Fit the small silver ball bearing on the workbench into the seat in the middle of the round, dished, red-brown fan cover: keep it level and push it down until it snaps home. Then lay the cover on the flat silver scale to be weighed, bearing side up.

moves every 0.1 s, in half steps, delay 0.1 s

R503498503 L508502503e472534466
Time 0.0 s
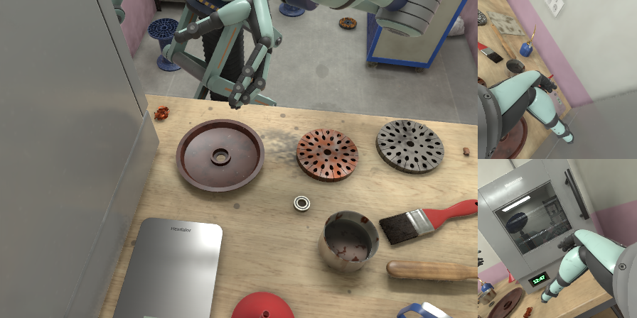C555 R390604441564536432437473427096t515488623i521606624m504606625r487607622e380668531 L488576343423536447436461566096t515512623i521394624m504394625r487393622e580589402

Lm500502500e474536464
R501498501 Li498500500m500519499r500511501
Li496500500m500544485r500542494
Li495500500m502555462r502563467
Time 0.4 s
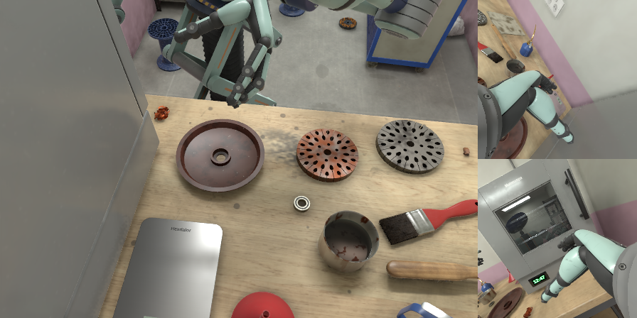C555 R390604441564536432437473427096t515488623i521606624m504606625r487607622e380668531 L488576343423536447436462566092t515512623i519394624m504416623r487410622e579590401

Lm502541456r503551448
Li498500500m502518469r503524456
Lr501504478
Lm500501494r500500492
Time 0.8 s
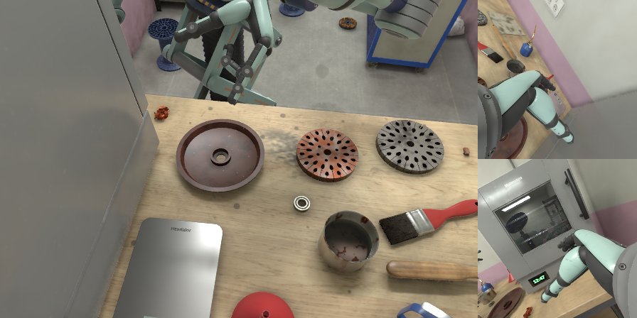C555 R390604441564536432437473427096t515488623i521606624m504606625r487607622e380668531 L488576343423536447436462566071t515512623i516395624m506457579r490461571e579590401

Li499500500m500500495r500499496
L514508500501496504500t500497501i500504501r500499497
L524518499507490507500t500493501i500507501
L530524499514484511500t500490501i500509501
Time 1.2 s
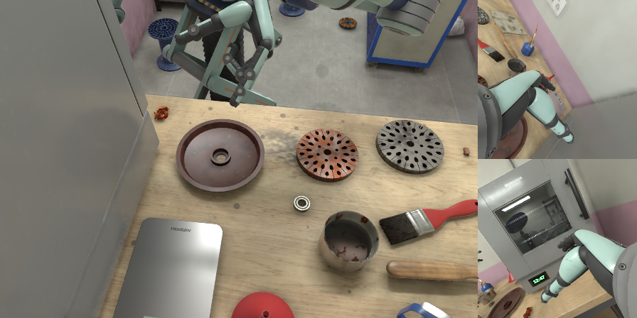C555 R390604441564536432437473427096t515488623i521606624m504606625r487607622e380668531 L490578343425536445434458563066t515509624i515399625m506456574r490460566e581588403

L531526498517478514500t500489500i500510500
L530526496518476516500t500491499i500510496
L530528496521474516500t500491494i500510491
L530526496521474516500t500489488i500510487
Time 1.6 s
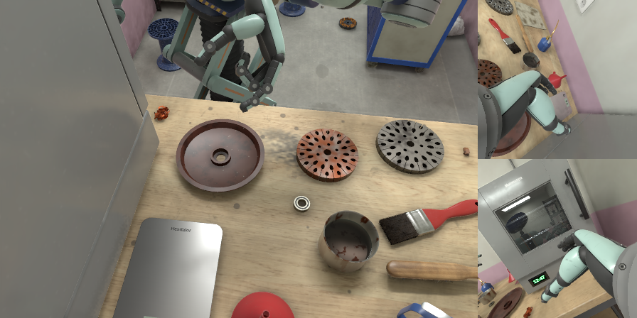C555 R390604441564536432437473427096t515488623i521606624m504606625r487607622e380668531 L496583341431536437431442543046t515496623i515413621m506457574r490460566e582588404

L528526498521474516500t501489484i501509486
L530526496520474517500t500495491i500504493
L528526495518476516500t500496494i500502496
L530526496520476514500t499495499i500503500m500500499r500500499
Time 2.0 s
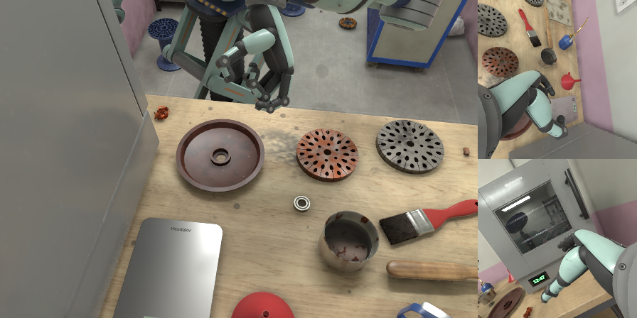C555 R390604441564536432437473427096t515488623i521606624m504606625r487607622e380668531 L501588339440538430433429519032t516486609i516422609m506457574r490460566e582588404

L528528498521474516500t500499499i500501499m500500501r500501500
L527528496520474517500t500499500i500501500m500500501r500501500
L527526496520476517500t500501498i500499499r500500501
L528526498521476516500
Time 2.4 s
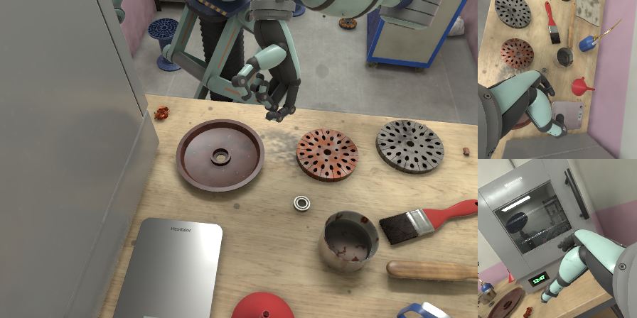C555 R390604441564536432437473427096t515488623i521606624m504606625r487607622e380668531 L506594338449542425441419494028t516483608i516423608m506457575r490460566e582587404

L527524496520474514500t500500499
L526526495520474514500
L524528496520476517500
L525526497520476517500
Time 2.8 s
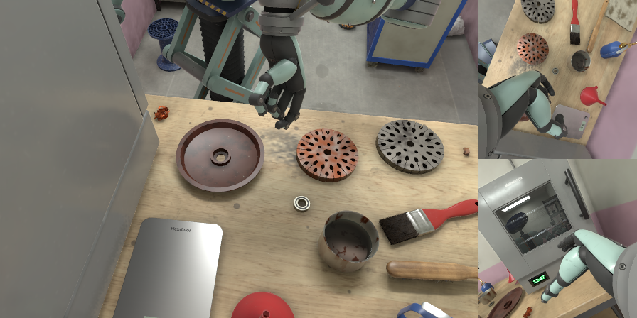C555 R390604441564536432437473427096t515488623i521606624m504606625r487607622e380668531 L511600336458549423455416471029t516483607i516423607m506457575r490460566e582587405

L525524497520474514500
L524526496521474516500
L523528495521476516500
L524526496518476516500
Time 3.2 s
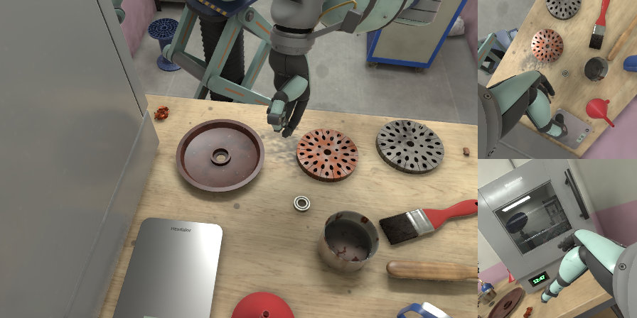C555 R390604441564536432437473427096t515488623i521606624m504606625r487607622e380668531 L516606334467557424473418450029t516483607i516423607m506457575r490460566e583587405

L524526496518474516500
L524526496520474517500
L523528495521476516500
L523528495521476516500
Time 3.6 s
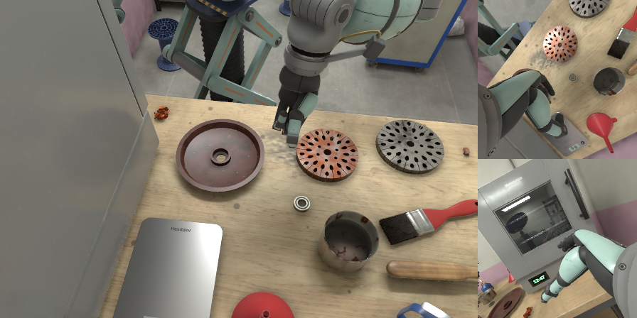C555 R390604441564536432437473427096t515488623i521606624m504606625r487607622e380668531 L520612332474564428495424435029t516483607i516423607m506457575r490460566e583586406

L521528496521476516500
L523526497518474516500
L523528497518474516500
L520528497521476516500
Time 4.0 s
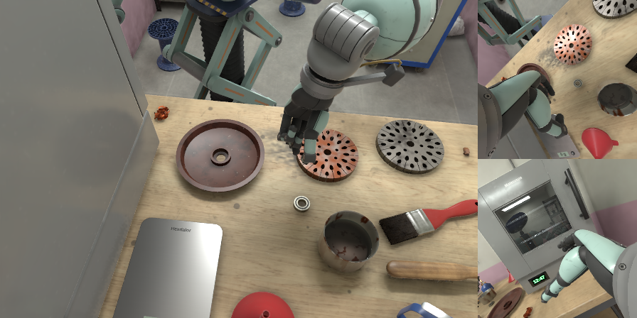C555 R390604441564536432437473427096t515488623i521606624m504606625r487607622e380668531 L525618331480572434518436425029t516483607i516423607m506457575r490460566e584585407

L518530496521476516500
L518530496520474517500
L520530497518474516500
L520528497520476514500
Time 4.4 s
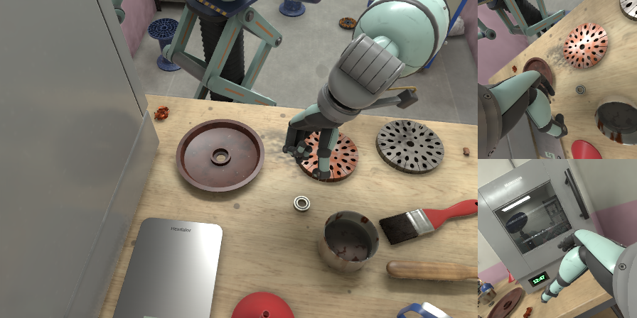C555 R390604441564536432437473427096t515488623i521606624m504606625r487607622e380668531 L528625330482579442540452422029t516483607i516423607m506457575r490460566e584586407

L517530497521476516500
L516532496520474517500
L516532496521474516500
L516532499520476514500
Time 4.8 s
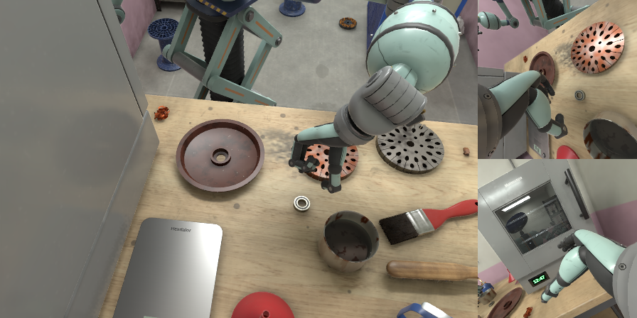C555 R390604441564536432437473427096t515488623i521606624m504606625r487607622e380668531 L532632328482586452560471425029t516483607i516423607m506457575r490460566e583587406

L513534499518474516500
L511532500520474517500
L511532500521474516500
L508532500518478513500
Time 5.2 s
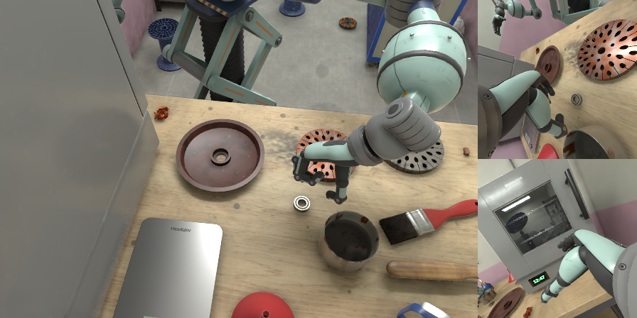C555 R390604441564536432437473427096t515488623i521606624m504606625r487607622e380668531 L534640328480590462576490436029t516483607i516423607m506457575r490460566e583588405

L504528501514482511500
L503520503508488509500
L503508503504494504500
hold
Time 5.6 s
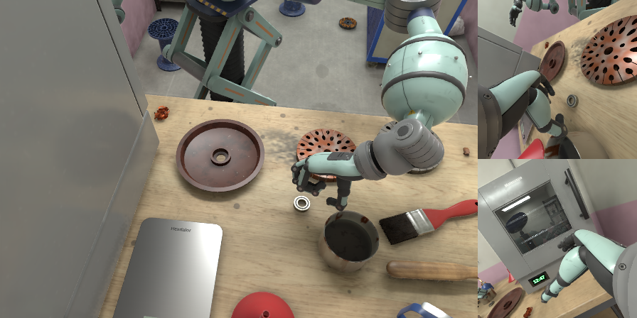C555 R390604441564536432437473427096t515488623i521606624m504606625r487607622e380668531 L534644327478592467583500444029t516483607i516423607m506457575r490460566e583589405

hold
hold
hold
hold
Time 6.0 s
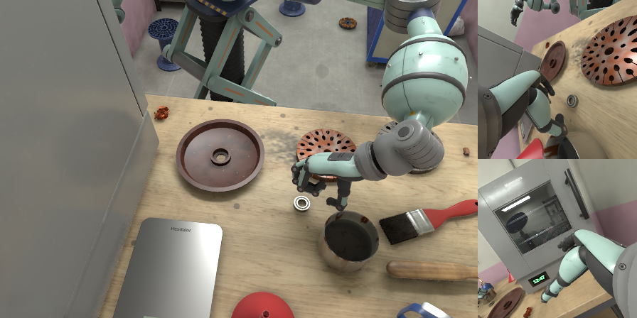C555 R390604441564536432437473427096t515488623i521606624m504606625r487607622e380668531 L534644327478592467583500444029t516483607i516423607m506457575r490460566e583589405

L503498509
hold
hold
hold
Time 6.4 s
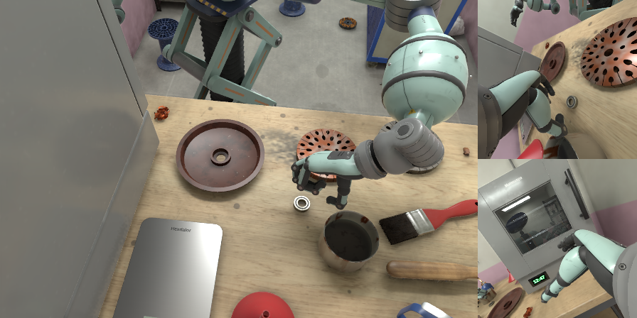C555 R390604441564536432437473427096t515488623i521606624m504606625r487607622e380668531 L534644328478592467583500444029t516483607i516423607m506457575r490460566e583589405

hold
hold
hold
hold
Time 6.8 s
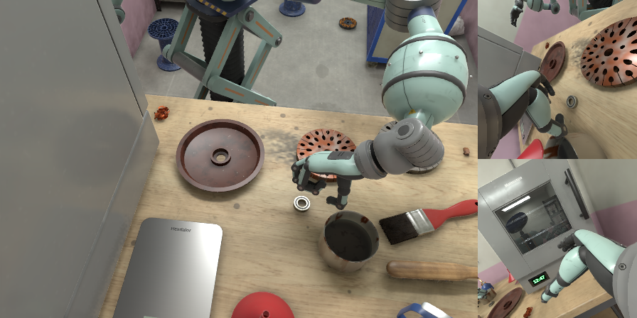C555 R390604441564536432437473427096t515488623i521606624m504606625r487607622e380668531 L534644328478592467583500444029t516483607i516423607m506457575r490460566e583589405

hold
L496514507t500498500i500502500
L487528513i500501500m500500499
L484534513t501495499i501505499m500500498r500500498
L487536513t500499500i500501500m500500499r500500499
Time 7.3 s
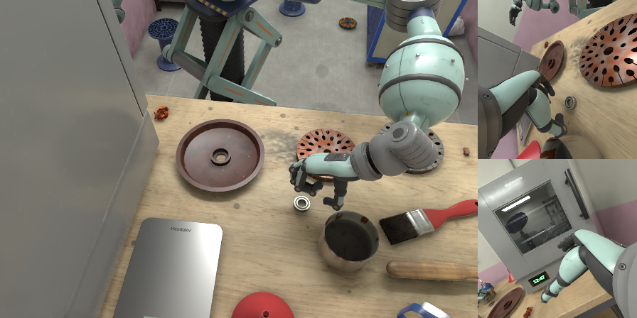C555 R390604441564536432437473427096t515488623i521606624m504606625r487607622e380668531 L532648329478592467583500444027t516482607i516424607m506456574r490460566e583589405

L490538510t500498500i500502500
L496536507t501494499i501506499m500500498r500500498
L500530506t500501500i500501500m500500501r500500501
L501520504t501501500
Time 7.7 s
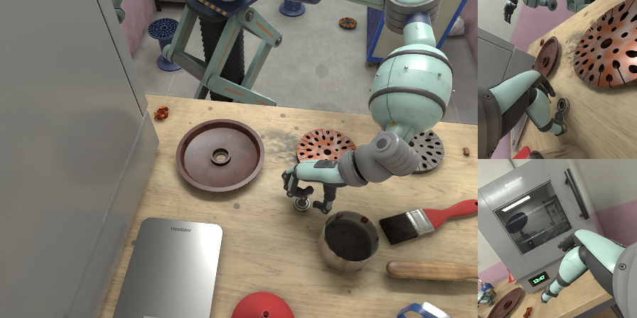C555 R390604441564536432437473427096t515488623i521606624m504606625r487607622e380668531 L530656330478592467583500444019t516477606i517429607m506456573r490460564e582590404

L500510503t500503500
Lt500501500
hold
hold
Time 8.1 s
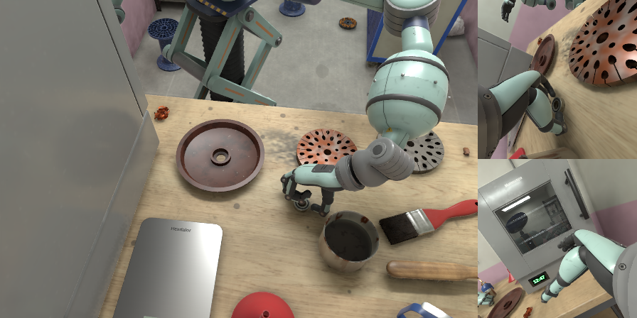C555 R390604441564536432437473427096t515488623i521606624m504606625r487607622e380668531 L530658330478592467583500444023t516480606i517427607m506457574r490460566e582590404

Lt500497500i500503500
Lt501495500i501504500
Li501505500
Lt500497500i500504500
Lt500502500i499500500
Lt500497498i501505498m500500498r500500498
Lt501491497i502509496m500500497r500500497
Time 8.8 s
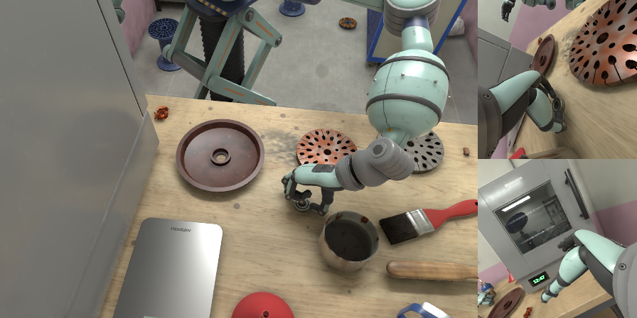C555 R390604441564536432437473427096t515488623i521606624m504606625r487607622e380668531 L530658330478592467583500444018t517477607i517431607m506457574r490460566e582590404

Lt501487496i502512495m500500497
Lm500500497r500500497
Lt501485495i502514495m500500497r500500497
Lm500500497
